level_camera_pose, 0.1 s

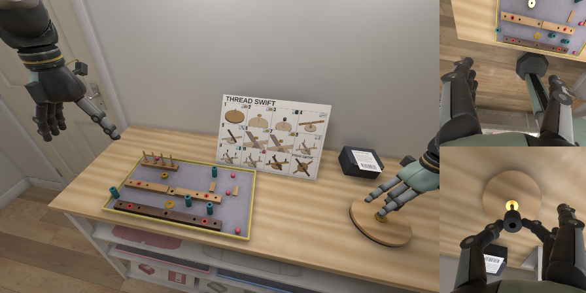R 531 496 347, -2 100 1, -97 -2 -22, 27, tips 0 -23 144, 23 81 144, 0 21 146, -23 81 144. L -316 261 370, 0 100 0, 99 0 -11, 126, tips 0 76 145, 23 -74 147, 0 -74 147, -23 -74 147. Base. Camera 616, 0 64 77, 100 0 0
R633624337498600501403498478027t500500500i500500500m500500500r500500500 L421565342500600500599500489126t500500500i500500500m500500500r500500500 B500500500

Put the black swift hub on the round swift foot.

R633626337498600501403498478012t500517494m500475490
